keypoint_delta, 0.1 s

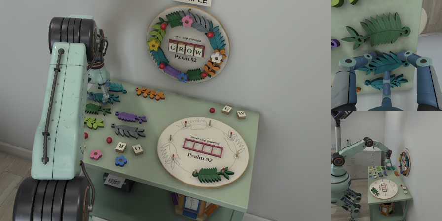R -229 798 957, 0 100 0, -56 0 83, 53, tips 0 -35 146, 30 17 146, -29 16 146. Base. Camera 812, 3 67 74, 100 -4 0

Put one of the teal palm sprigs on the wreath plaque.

R501496501491500512508500486t500506499i491495498m508495498 B500500500
